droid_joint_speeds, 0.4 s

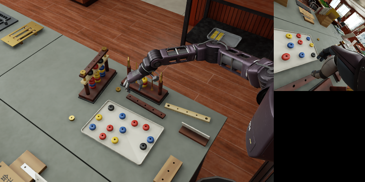R joints 61 51 -65 82 67 -53 9, 595 -248 149, 0 -1 -100, 94 35 0, 39, tips 12 13 105, 20 65 105, 5 65 106, -8 34 55, -18 33 50. Torso joints 719. Base. Camera 366 533 1061, 18 -64 -75, -97 -26 -1

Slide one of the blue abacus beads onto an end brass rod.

[-0.08, -0.48, -0.09, -0.14, -0.35, 0.07, 0.20, 0.52, 0.000, 0.000, 0.000, 0.000, 0.000, 0.000, 0.000, 0.000, 0.000, 0.000, 0.000, 0.000, 0.000, 0.000, 0.000, 0.000, 0.000, 0.000, 0.000]
